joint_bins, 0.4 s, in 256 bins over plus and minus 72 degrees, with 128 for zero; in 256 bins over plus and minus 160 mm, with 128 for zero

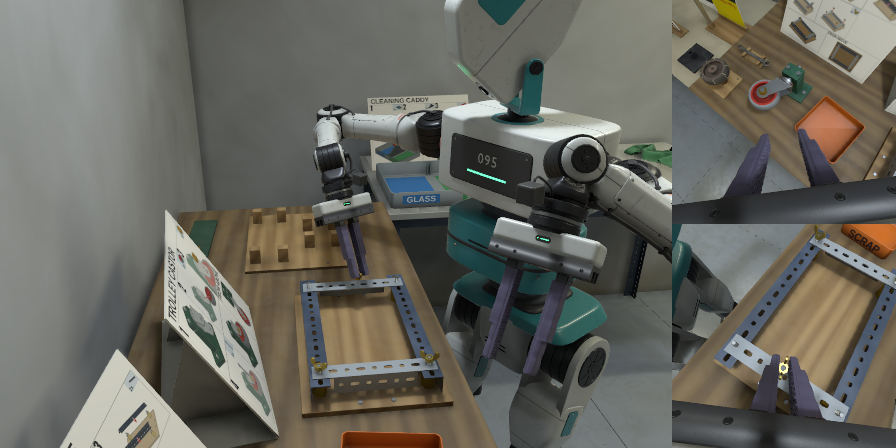R joints 75 76 -79 134 -81 66 -31, 330 -178 99, 4 46 -89, 100 -8 0, 14. L joints 77 63 -46 113 -110 107 53, 504 364 270, 48 13 -87, 26 -97 0, 43. Torso joints 375. Base. Camera 1032 738 728, -52 -75 -41, -82 58 -2

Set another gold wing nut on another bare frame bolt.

130 101 129 124 134 140 110 1 128 128 128 128 128 128 128 85 128 128 128 128
